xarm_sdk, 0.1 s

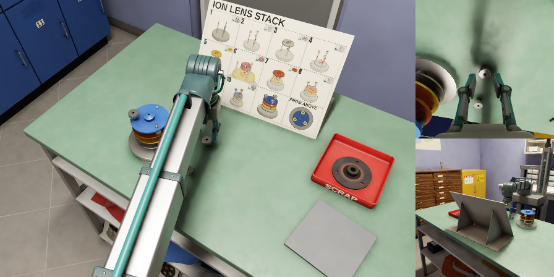R 796 256 55, 0 0 -100, 32 -95 0, 36. Camera 273 -124 845, 50 36 -78, 55 -83 -3
arm.set_servo_cartesian([796.4, 255.6, 55.0, -179.8, 0.2, 18.6])
arm.set_gripper_position(323)

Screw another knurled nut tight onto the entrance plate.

arm.set_servo_cartesian([796.4, 255.6, 33.0, -179.8, 0.1, 18.5])
